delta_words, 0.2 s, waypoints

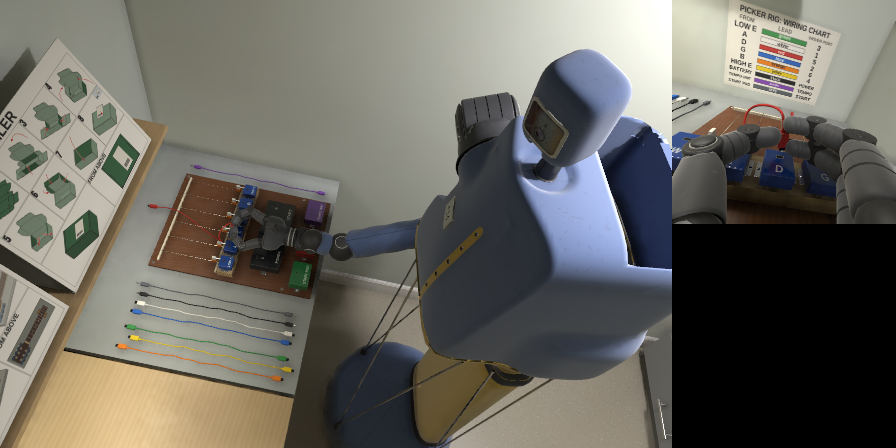R -157 1469 934, -98 7 20, 18 -19 96, 3, tips 0 -15 158, 15 8 161, -15 13 161. Base. Camera 1557, 10 83 55, 99 -12 0

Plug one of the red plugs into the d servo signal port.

R right 5 up 6 near 1 close 3t500507496i500492495m500493496 B500500500
